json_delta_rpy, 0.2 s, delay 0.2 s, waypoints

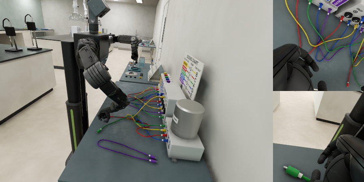R 196 -318 51, -16 -33 -93, -90 43 0, 6, tips 15 26 89, 15 52 90, 6 37 61, -9 34 55, -18 33 49. L 327 246 366, -26 -91 -32, -43 -18 88, 11, tips 14 -23 91, 14 -56 92, 6 -37 62, -9 -33 55, -18 -33 50. Base. Camera 407 -1061 628, -2 91 -41, 99 6 9

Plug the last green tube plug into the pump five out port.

{"right": {"position": {"x": -3.7, "y": -12.9, "z": -26.7}, "rotation": {"roll": 1.3, "pitch": -1.0, "yaw": -0.2}, "grip": 0.14, "thumb": {"thumb_x": -0.1, "thumb_y": -3.3, "thumb_z": 1.7}, "index": {"index_x": -0.2, "index_y": 3.9, "index_z": 1.5}, "middle": {"middle_x": 0.0, "middle_y": 0.4, "middle_z": 0.4}, "ring": {"ring_x": -0.1, "ring_y": 0.4, "ring_z": -0.4}, "little": {"little_x": 0.1, "little_y": 0.0, "little_z": 0.7}}, "left": {"position": {"x": -0.2, "y": -0.8, "z": 0.2}, "grip": 0.15, "thumb": {"thumb_x": -0.1, "thumb_y": 0.0, "thumb_z": 0.0}, "index": {"index_x": -0.5, "index_y": -0.5, "index_z": 0.3}, "middle": {"middle_x": 0.0, "middle_y": 0.7, "middle_z": -0.3}, "ring": {"ring_x": -0.3, "ring_y": -0.3, "ring_z": -0.1}, "little": {"little_x": 0.2, "little_y": 0.0, "little_z": 0.1}}, "base": {"forward": 0.0, "left": -0.2, "turn_left": 0.0}}
